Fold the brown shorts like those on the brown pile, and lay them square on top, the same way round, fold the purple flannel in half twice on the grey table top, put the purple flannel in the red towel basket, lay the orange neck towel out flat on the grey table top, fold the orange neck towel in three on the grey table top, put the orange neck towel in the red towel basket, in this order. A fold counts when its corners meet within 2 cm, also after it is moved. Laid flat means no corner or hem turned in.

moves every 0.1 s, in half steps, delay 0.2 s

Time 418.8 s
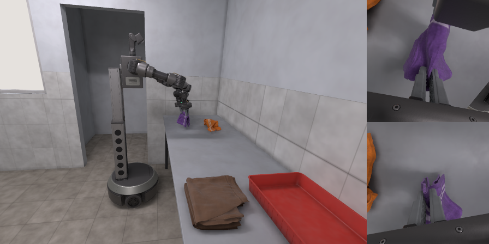C518 R519621682519598503413518454008e495531625 L506621706528595485414518453008e456544768

R494500493506530489500 L523502503504530489500
R494502493504528489500 L521500502504526489500
R496502493502526491500 L518502500504524491500
R495502495503518493500 L515502501503518493500
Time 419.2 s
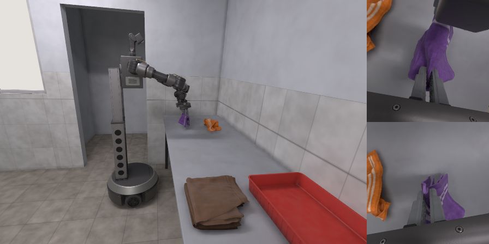C518 R518621681527596502407527473008e494533623 L511622706532593482408526471008e456544770

R497502496501512496500 L511500502501512496500
hold
hold
hold
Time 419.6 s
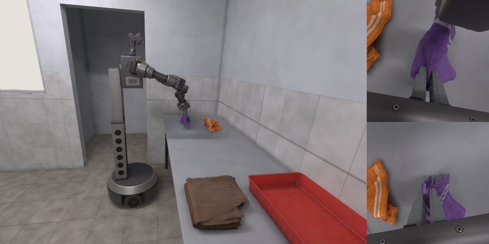C518 R517622680531595500406531484008e494535623 L513622706534592479407531481008e456543771

hold
hold
hold
hold
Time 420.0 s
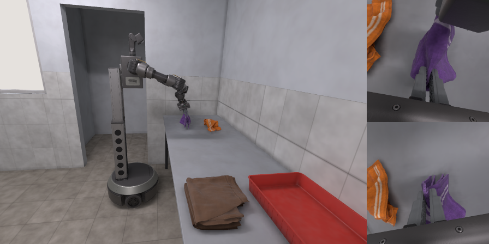C518 R517622680531595500406531484008e494535624 L513622706534592479407531481008e456543771

hold
hold
hold
hold
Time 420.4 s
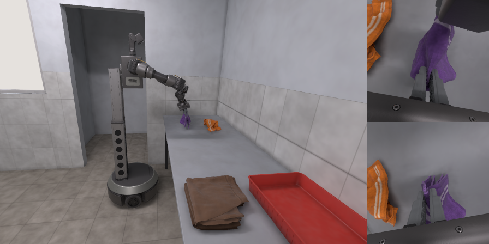C518 R517622680531595500406531484008e494535624 L513622706534592479407531481008e456543771

R502500500501502496500 L502500502501500496500
R506500501501502494500 L506502501503500493500
R513502502502500487500 L513502502502500487500
R521502502502500481500 L519502502503498483500
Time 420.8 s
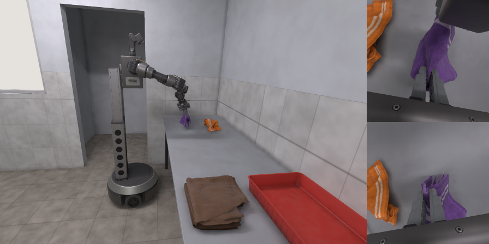C518 R518622680533595500406532485008e494535623 L514622706536591480407532481008e456543771

R525504503503500477500 L524504505503498477500
R529504504505500474500 L528504507503496473500
R529506504505500473500 L530506506502496471500
R529506504504500471500e497508495 L532504506504496471500
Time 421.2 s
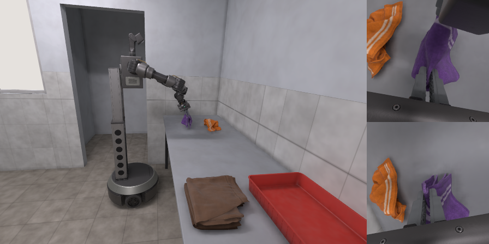C518 R522623681543590501411543485008e493536623 L517623707546587482412543481008e455545772

R529504504504500471500 L529504504504498471500
R529502504504498471500 L529504504504496471500
R527504503503498473500 L526504505503496473500
R523504502503498477500 L524502505502496477500
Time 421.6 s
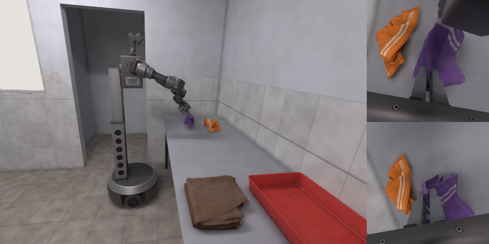C518 R528624682559581504420559487008e493538622 L523624708562577485422559481008e453547773

R517502503503500483500 L517500505503498483500
R513500502502500487500 L511500504502498487500
hold
L502500502
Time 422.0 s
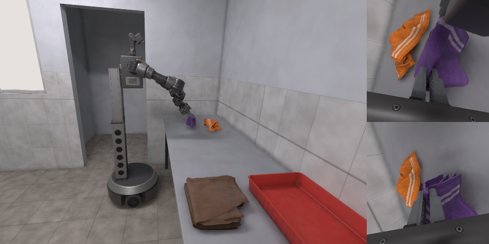C518 R532624682569572506429569488008e492539622 L527624709572569487430569480008e452549773

hold
hold
hold
hold
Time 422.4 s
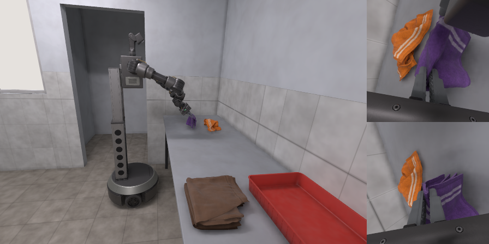C518 R532625682571571506430571488008e492539622 L528624709573567487432570480008e452550773

hold
R500498500499500496500 L500498500502500498500
R502500500501500494500 L502500500501500494500
R506502501502500489500 L506500501502498489500
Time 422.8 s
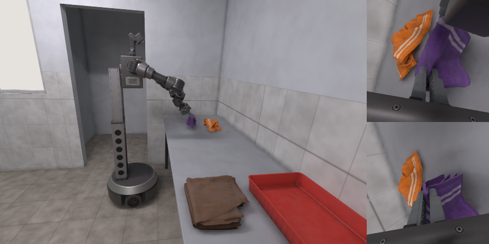C518 R532625682571571506430571488008e492539622 L528624709573567487432570480008e452550773

R508502500503500485500 L509502502501498485500
R510500500502500479500 L511502502502498479500
R512502500503498477500 L513502502502498477500
R513502502503498475500 L513502504503496475500e503506477
